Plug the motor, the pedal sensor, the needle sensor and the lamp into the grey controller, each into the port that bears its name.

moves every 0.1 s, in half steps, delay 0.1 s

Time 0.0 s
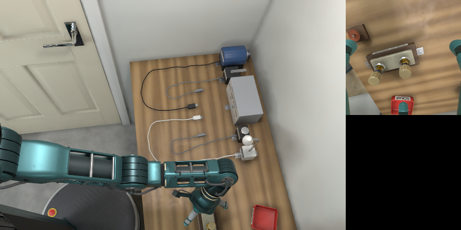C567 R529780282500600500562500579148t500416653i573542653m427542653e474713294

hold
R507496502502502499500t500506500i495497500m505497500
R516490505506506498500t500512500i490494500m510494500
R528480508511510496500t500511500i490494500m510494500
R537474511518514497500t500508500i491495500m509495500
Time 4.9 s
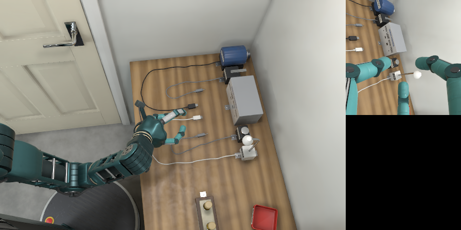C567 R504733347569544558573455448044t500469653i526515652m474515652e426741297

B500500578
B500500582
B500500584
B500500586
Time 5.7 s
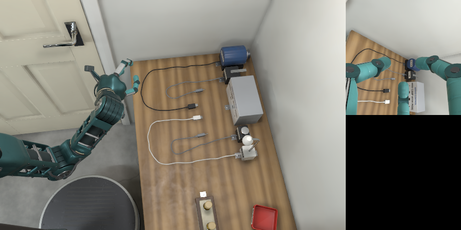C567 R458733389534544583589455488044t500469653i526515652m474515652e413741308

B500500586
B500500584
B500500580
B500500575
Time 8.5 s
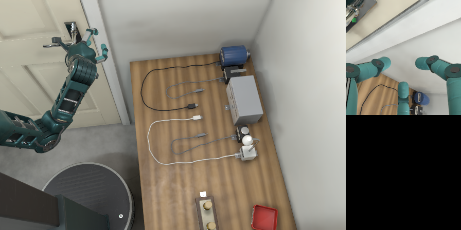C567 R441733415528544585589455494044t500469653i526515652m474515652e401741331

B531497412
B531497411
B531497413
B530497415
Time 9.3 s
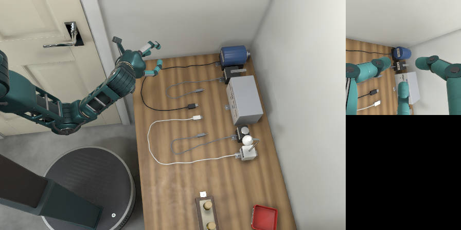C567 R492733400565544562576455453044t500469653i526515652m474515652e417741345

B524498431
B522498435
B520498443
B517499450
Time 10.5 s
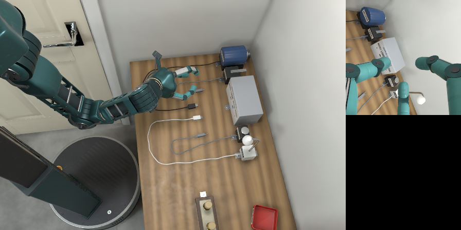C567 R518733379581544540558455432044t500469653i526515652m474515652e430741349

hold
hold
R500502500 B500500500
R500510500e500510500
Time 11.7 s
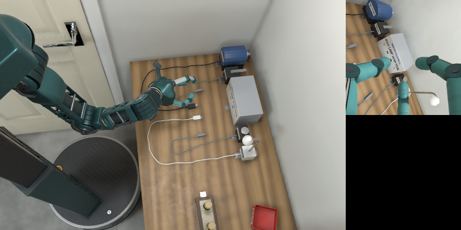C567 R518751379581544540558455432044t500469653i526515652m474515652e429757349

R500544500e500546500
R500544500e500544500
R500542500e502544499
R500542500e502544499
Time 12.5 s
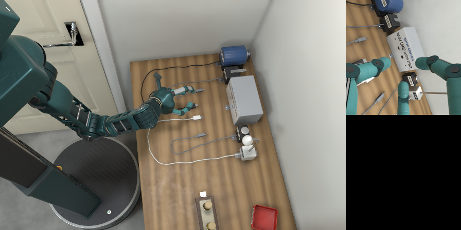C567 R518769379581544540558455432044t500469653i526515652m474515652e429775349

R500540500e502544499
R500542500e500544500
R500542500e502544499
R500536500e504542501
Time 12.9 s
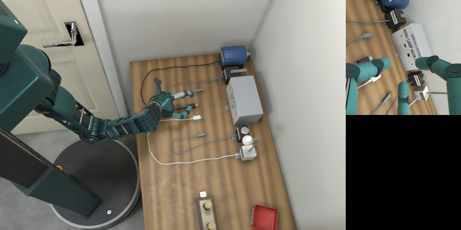C567 R518778379581544540558455432044t500469653i526515652m474515652e429784349

R500526500e508536500
hold
hold
hold
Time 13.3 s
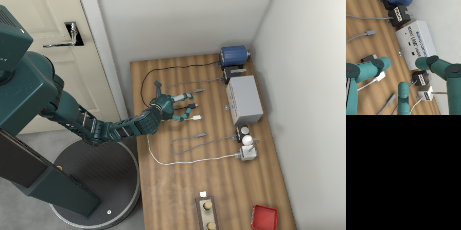C567 R518781379581544540558455432044t500469653i526515652m474515652e430789349

hold
hold
R497508505499502504500t500504500i497498501m503498501
R494514508498506507500t500506500
R492522513495510512500t500506500i496498500m504498500
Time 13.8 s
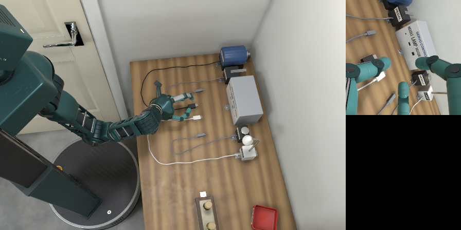C567 R518782379580545539558456431041t500471653i525514653m475514653e430789349

R488528516494512514500t500505498i493496497m507496497
R487532519493516519500t500513495i483490492m517490492
R487536519494518521500t500500501i499500500m500500501
R487534519493516519500t500496502m495503503
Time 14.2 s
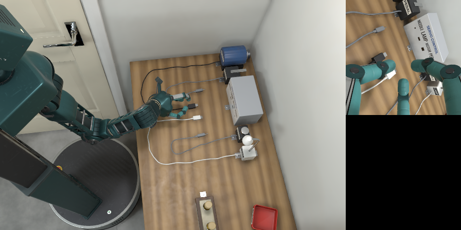C567 R515788382578556529556459427016t500482650i513508648m487508649e428789352

R487532519493514519500
R488528516495512516500
R492524513496510514500
R493518511497508509500
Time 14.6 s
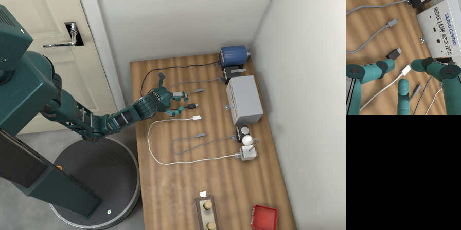C567 R513794385573566519553463424031t500476652i520512652m479512653e428789354

R496512508496506508500
R497508505
R499504503501502502500
hold
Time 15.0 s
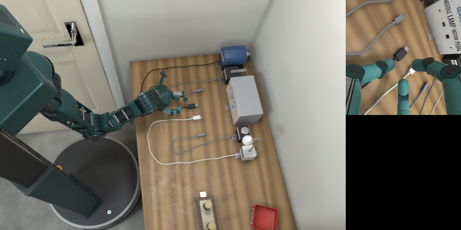C567 R512797387571569515552464423031t500476652i520512652m479512653e428789355

hold
R513500500500498500500
R526504504
R542510508500498500500
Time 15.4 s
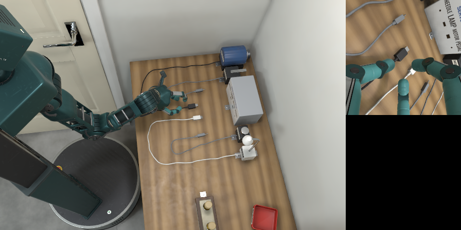C567 R513797387570569515552464423031t500476652i520512652m479512653e430789355

R549518508500498500500
R544528507500498500500
R535538506500498500500
R520540504
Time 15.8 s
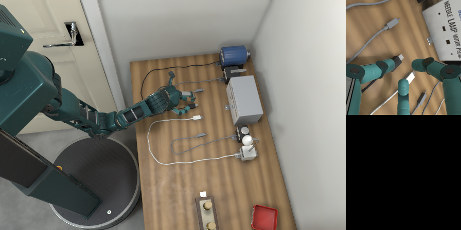C567 R522802388570570516553464423031t500476652i520512652m479512653e435787356

R511536503
R503528501
R502520499t500503500i499499501m503498500
R500514500t500505500i497498501m505497500
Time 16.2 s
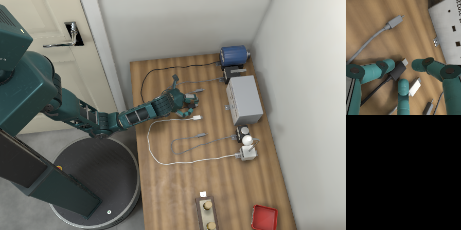C567 R525808389570570516553464423031t500476652i520512652m479512653e434788356

R500508500t500505500i496498500
R500506500t500505500i495497500m505497500
R500506500t500501499i498499499m502499499
R500506500t500512494i484491491m517490490
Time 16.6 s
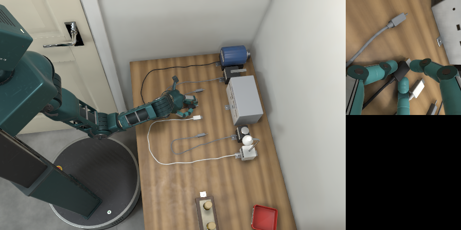C567 R525810389570569516553464423021t500481653i516509653m483510653e433788356

R500508500t500524486i471484478m531482477
Rt500531479i467481469m538478466
Ri480488482
Rt500531480i488493493
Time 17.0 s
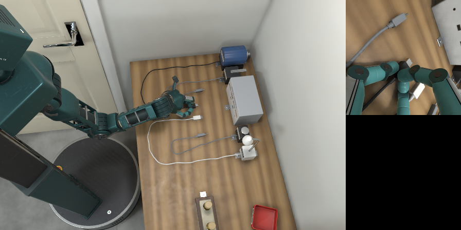C567 R525810389570569516553464423011t500483651i494497635m485509651e433788356

Rt500530481i499499503m537478468
R500502500i503502506
R502494499i501501503
R504482499i501500501
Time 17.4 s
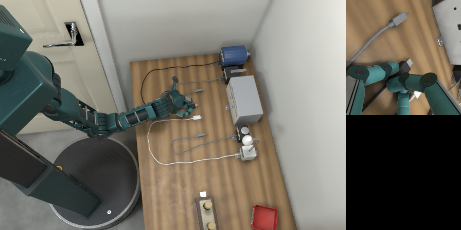C567 R524810389570569516553464423017t500483651i485491631m485509651e433788356

R513466496t500528482i502501501m535480471
R523458493t500523487i507504506m529483479
R540458487t500521488i507504507m527484481
R557464482i505503505
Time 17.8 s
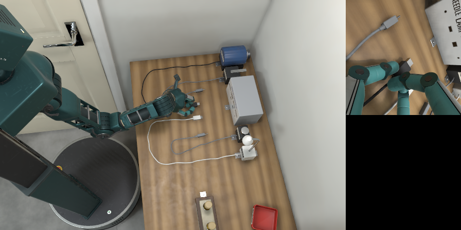C567 R528804388570569516553464423015t500483652i488493634m485509651e440785356

R565474480499504498500i500500499
R563486480499508498500i499499498m526485482
R555496481501510496500
R546498486501510496500
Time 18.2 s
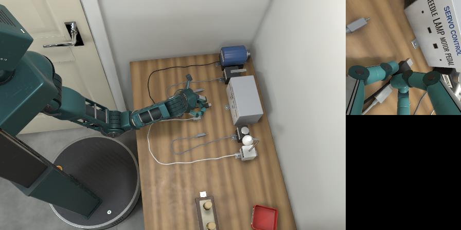C567 R541799384571569514550464422015t500483652i489494634m485509651e450781356

R534500489501508496500t500524486i496498496m530484478
R527500492501506497500t500521488i499499499m527486482
R515502493i506503507m527486482
Rt500516492i512507512m521489488
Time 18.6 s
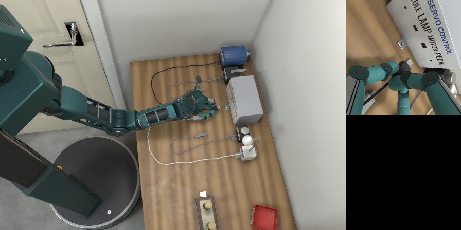C567 R548799382573567511546463419016t500483652i487493632m485509651e453779355

Rt500515493m519490490
Rt500518490i504502503m524488485
Rt500521488i498499498m528486481
R509500503499500503500m528486481
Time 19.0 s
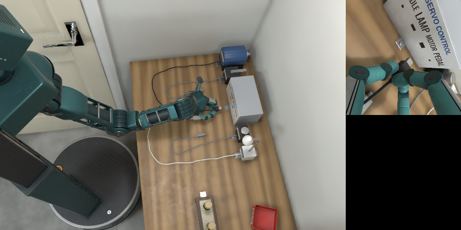C567 R548799381573567511545463419013t500483652i492495636m485509652e453779355

R526498504498500507500m528487482
R540496506497500511500m528487482
R544498507497502511500t500518491i506504507m525488485
R538498507499502509500t500512494i512507510m518492490
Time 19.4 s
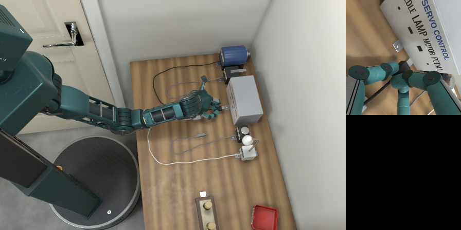C567 R553799382570571509547465419014t500483651i490494635m485509652e461773357

R529498506499500504500t500514493i508505507m520491488
R522498504t500518491i502501503m524489485
R518500503t500521488i497499498m528487481
R513500502m528487482
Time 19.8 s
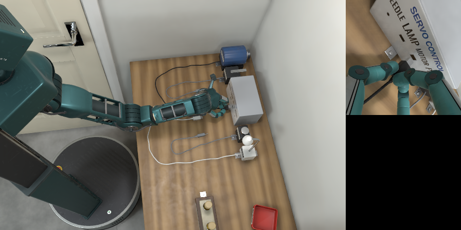C567 R559799383567573509548465419013t500483652i492496637m485509652e466769357

R511500501m528487482
R509500501m528487482
Rt501520489m528487481
Rt500521488i499499499m530486480
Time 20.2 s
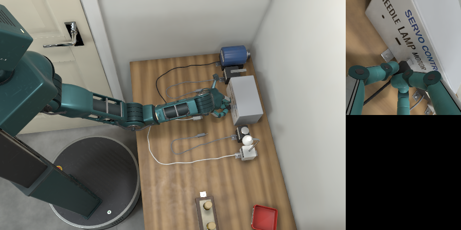C567 R561799384567573509548466419014t500483651i490494635m485509652e467767358

Rt500525486i496498497m533484476
Rt500529481i495497496m537481469
R504500501i494497495m538481469
R509500501i497498497m537480468
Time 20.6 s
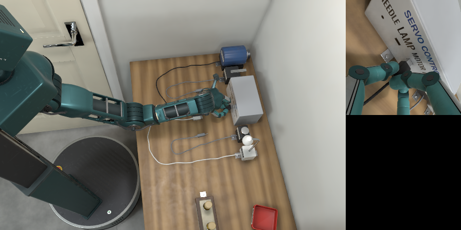C567 R561799384567573509548466419016t500483651i487492632m485509652e467767358

R513498502i500500501m537480469
R515500502t500528482i502501503m537480469
R517502501m537480469
R517502501i499500499m537481469
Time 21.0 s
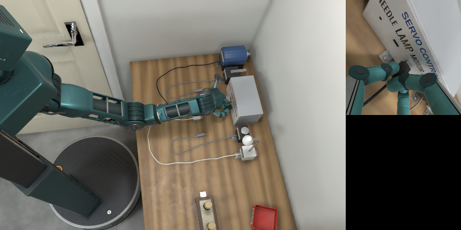C567 R562799384567574509548466419018t500484651i485491631m485509652e469766358

R520500502i499499498m537481469
R524498503m537481469
R524500503i502501503m537481470
Rm537481470
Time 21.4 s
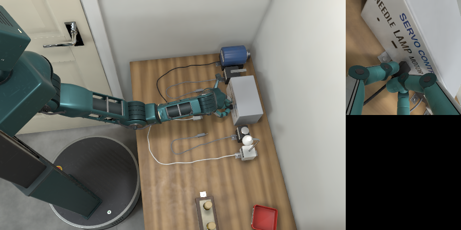C567 R564800384567574509548466419018t500484651i484491630m485509651e470764358

Rt500530480m537478467
hold
hold
R509500501i501501501
R497500499
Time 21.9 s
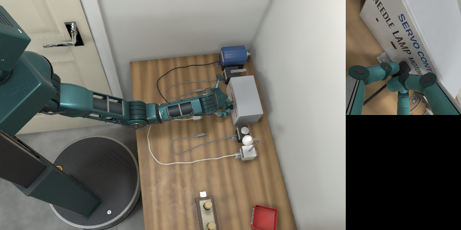C567 R564800384567574509548466419018t500484651i485491631m485509651e470764358

R493500498
R493500498
Rt500525485i506503506m532482476
Rt500519489i511506510m525485483
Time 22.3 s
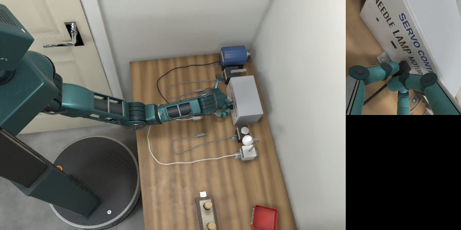C567 R564799384568573509548465419017t500483651i486492632m485509652e469766358

Rt500521488i508504507m527485481
Rt500511495i501500501m514492492
R498500501t500501500i496498497m501500500
Rt500499500i497498497m499500500
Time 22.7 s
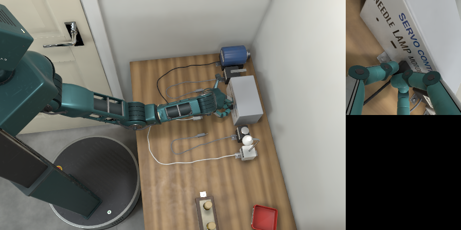C567 R564799384568573509548465419016t500482652i489494635m484509652e469766358

Rt500499499i499499497m499500499
Rt500499499i501501499m499500499
Rt500497499i505503502m498501499
Rt500497500
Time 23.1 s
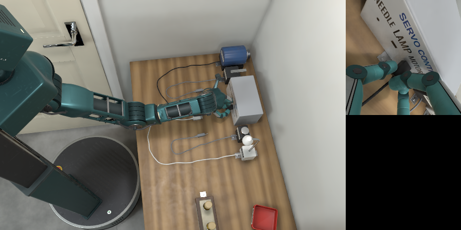C567 R563799384568573509548465419020t500479651i489494633m482510652e469766358

R494494500
R485486498t500500501i510506508
R469474495t500500501i519511513m499500501
R456464493i521512514
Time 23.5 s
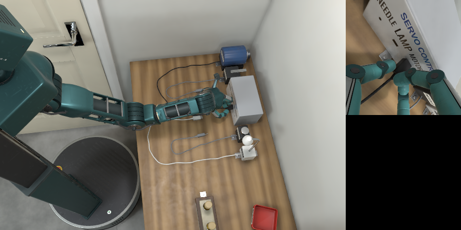C567 R560797383568573509548465419013t500478652i500500641m481511652e467768357

R435464487t500499500i517510510
R415472483i511506505
R400482477500500500500i507504503
R396492476501500497500
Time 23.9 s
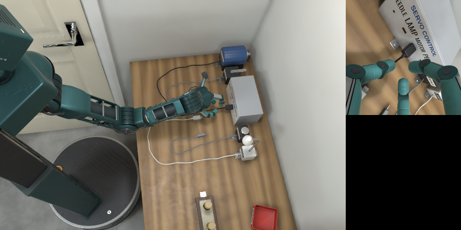C567 R544791380568573509548465419028t500477652i518510651m480511652e457776356

R398502475501500496500
R407508477501500496500
R423514482
R439524486
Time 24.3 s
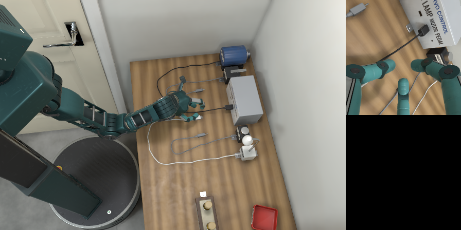C567 R525792375570571510547465419029t500477652i519511652m480511652e441785353

R455528489500500500500
R468528493
R482520495
hold
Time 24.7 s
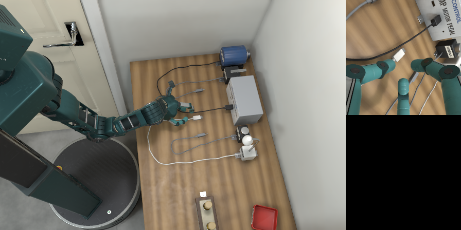C567 R518797374570571510547465419029t500477652i519511652m480511652e432788352

hold
hold
R503516501499498509500
R504532501497498518500
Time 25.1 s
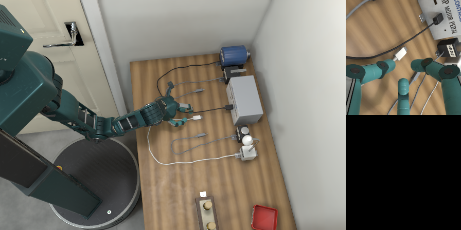C567 R518798374569572510548465419029t500477652i519511652m480511652e432788352

R507546502496500526500
R509552503496500528500
R523544505497500524500
R535528506497498516500
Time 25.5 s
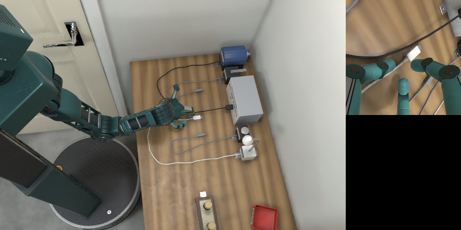C567 R520808374555583508554472420029t500477652i519511652m480511652e439786353

R546512507499498509500
R546504507
R540500506
R528500504t500502500i498499500m502499500
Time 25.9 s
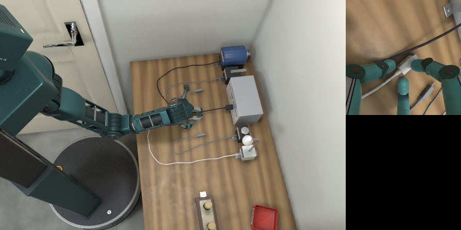C567 R529810375551586508556474421029t500477652i519511652m480511652e448781354

R513502502t500507500i493496500m507496500
R504506499t500503499i496498498m504498498
R498506501t500513494i483490490m517490490
R497506499t500524486i470483478m531482477
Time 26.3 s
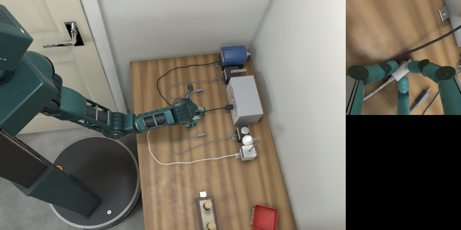C567 R530810376551585508556474421015t500482651i511506649m485509651e449781354

R500506500t500531480i466481470m538478467
Rt500527483i482490485m534480472
R499506498t500530481i495497498m536479468
Ri504502508
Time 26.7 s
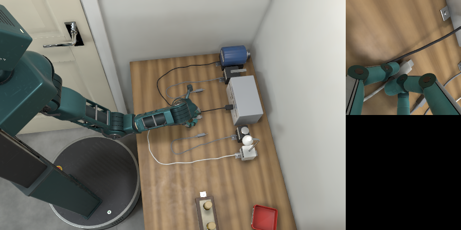C567 R530811376552585508556474421018t500484650i483490628m486508650e449781354

Ri503502506m537479468
Rt500530481i500500501
R501504497t500532480i497498497m538478467
R501494497i496497496m539477467
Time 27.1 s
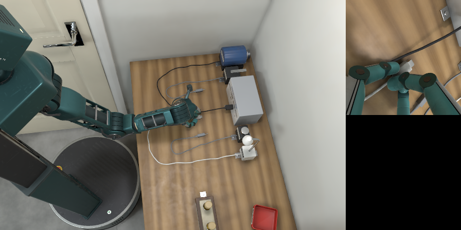C567 R530811376552585508556474421017t500485651i484491632m486508651e449781354

R502480499
R503460501499502496500t500532480i500500501m539478468
R501444504500500492500t500528484i506503508m533481476
R504430507503500482500t500522488i511507512m527485483
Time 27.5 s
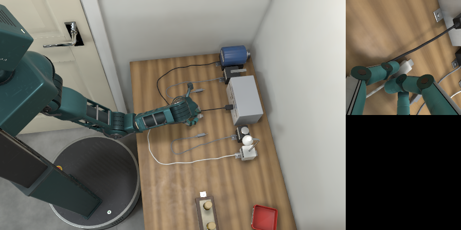C567 R531804376554584507554472421017t500484653i483490632m486508652e450780354

R513422515505500475500t500519490i512507511m523487486
R534436534503502489500i507504506
R554460552499502509500t500521489i502501501m525485484
R561490561496502520500t500524487i498499498m529483480
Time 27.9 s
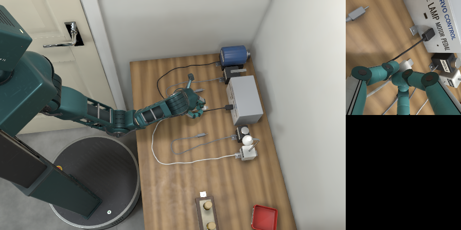C567 R537791382559580508552470420012t500484653i490494640m486508653e457776357

R555512554498502520500t500527484i495497495m533481475
R542526539500500513500t500530481i492495492m536479471
R529532526t500533478i491495491m539478466
R519534515500500500500t500535476i492496492m542476462
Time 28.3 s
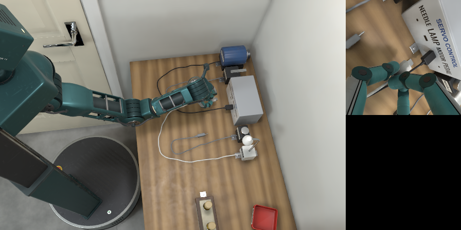C567 R546795391551586507554474420017t500484653i483490632m486508653e466767362

R513528508i496498497
R508516504t500533478i502501502m540477465
Rt500527484i508505509m534480474
Rt500522488i513507512m528484481
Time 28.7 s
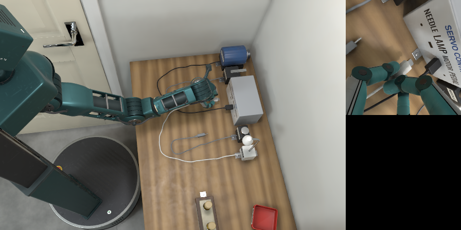C567 R548799392551586507554474420018t500484653i483490632m486508653e467767363

Rt500518491i513507512m524487486
R502500499i508504506
R516500503t500520489i501501500m526485483
R533500504t500524487i497498497m530483479
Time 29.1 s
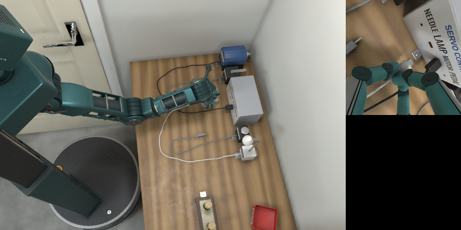C567 R549799392551586507554474420012t500484653i491495640m486508654e467766363

R542498506t500527484i494496494m533481474
R541498504t500524486i497498498m531483477
R535498504t500521489i503502504m527485482
R526498502t500518491i508505507m524487485
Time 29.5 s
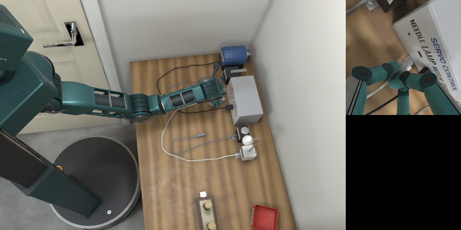C567 R557799394551586507554474420014t500484653i488493638m486508653e474759364

R520500502i506504505
R517500501t500520490i501501501m526485483
R513500502t500524487i497498497m530483479
R511498501t500527484i493496493m533481474
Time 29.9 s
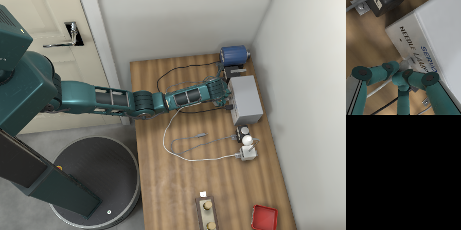C567 R560799394551586507554474420012t500484653i490494640m486508653e476756364

R507500502i495497495
Rt500530482i495497496m537480470
Rt500532479i495497495m540478465
R504500501t500535476i494496493m542476460
